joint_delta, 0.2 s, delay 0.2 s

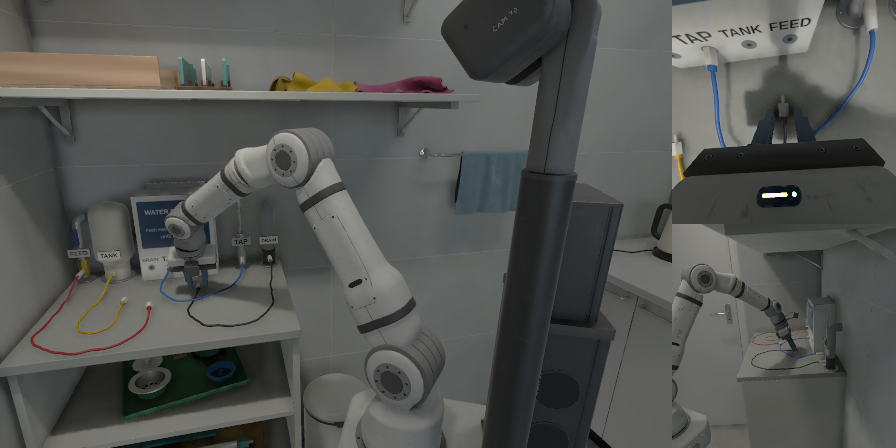R joints 18 27 95 -27 42 64, 623 -257 24, 19 -38 -90, -90 -43 0, 28. Torso joints 266. Base. Camera 45 600 488, 22 -93 -29, -97 -23 1

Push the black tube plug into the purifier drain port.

R501506503496490505500 B500500500
